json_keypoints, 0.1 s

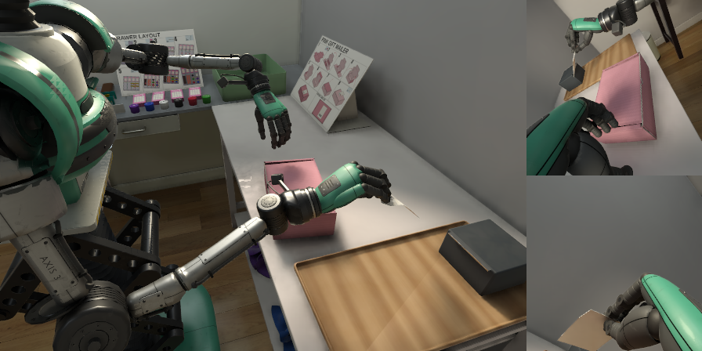R 615 -213 961, 90 -8 -42, 42 -4 91, 0, tips 15 40 124, 22 49 125, 4 53 125, -12 47 121, -27 49 109. L 491 145 905, 2 -7 -100, -25 96 -7, 56, tips 15 -11 124, 21 -82 125, 4 -83 126, -13 -83 122, -28 -85 109. Base. Camera 274 -613 1346, 20 78 -59, 96 -27 -3
{"right": {"points": [506.6, -203.9, 1011.5, 610.6, -213.0, 951.5, 619.1, -213.7, 969.6], "thumb": [15.5, 39.6, 123.6], "index": [22.3, 48.6, 125.0], "middle": [4.4, 52.5, 124.8], "ring": [-12.3, 46.6, 121.0], "little": [-27.3, 49.1, 109.2]}, "left": {"points": [488.9, 153.6, 1024.6, 481.7, 182.0, 902.1, 501.1, 108.3, 907.7], "thumb": [14.8, -11.2, 124.3], "index": [20.8, -82.3, 125.4], "middle": [4.0, -82.9, 125.8], "ring": [-12.7, -82.7, 121.7], "little": [-27.8, -84.6, 109.2]}, "base": [0.0, 0.0, 0.000]}

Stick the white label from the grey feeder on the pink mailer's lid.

{"right": {"points": [474.8, -154.7, 1008.0, 579.3, -166.4, 949.3, 587.5, -167.4, 967.5], "thumb": [18.5, 54.6, 118.6], "index": [20.3, 41.6, 122.0], "middle": [4.4, 47.6, 122.8], "ring": [-12.2, 45.6, 121.0], "little": [-28.0, 49.0, 109.1]}, "left": {"points": [489.0, 153.9, 1024.4, 481.8, 182.1, 901.9, 501.2, 108.6, 907.6], "thumb": [15.0, -10.8, 124.3], "index": [20.7, -82.1, 125.4], "middle": [4.0, -83.1, 125.5], "ring": [-12.6, -83.3, 121.7], "little": [-27.6, -83.9, 109.1]}, "base": [0.1, 0.0, 0.000]}
